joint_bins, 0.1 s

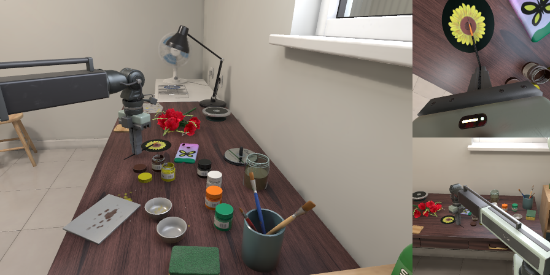R joints 52 232 0 -90 -11, 514 -591 774, 0 0 -100, -66 -75 -1, 4. Torso joints 531. Camera -364 -687 1193, 91 -16 -39, -16 -99 3

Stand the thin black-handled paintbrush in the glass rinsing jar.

128 128 128 128 128 0 133
